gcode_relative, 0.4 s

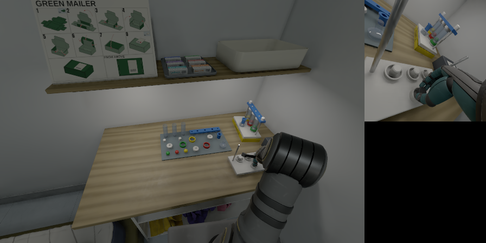R 420 -286 54, -1 0 -100, 76 -65 -1, 15, tips 12 25 104, 18 51 105, 4 53 105. Base. Camera 24 149 709, 76 -8 -64, -10 -99 0

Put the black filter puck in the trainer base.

G91 G1 X0.8 Y-0.1 Z-4.9 A0.0 B0.0 C0.0 S0.0
